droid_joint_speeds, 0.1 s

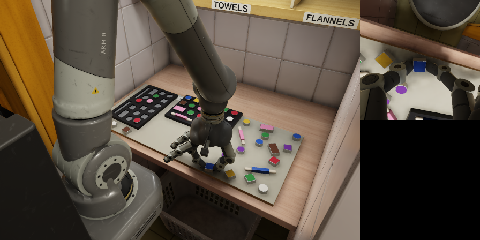R joints 9 8 -13 144 -4 33 -139, 347 -110 35, -1 1 -100, -25 97 1, 23, tips 0 -25 176, 30 123 158, 0 21 178, -30 123 158. Torso joints 728. Camera -145 -361 647, 64 45 -63, 55 -83 -4

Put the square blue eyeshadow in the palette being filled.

[-0.06, -0.18, 0.00, -0.07, -0.19, 0.29, 0.08, 0.95, 0.000, 0.019, -0.006, 0.000, 0.000, 0.000, 0.000, -0.019, -0.010, 0.000, 0.000, 0.000, 0.000]
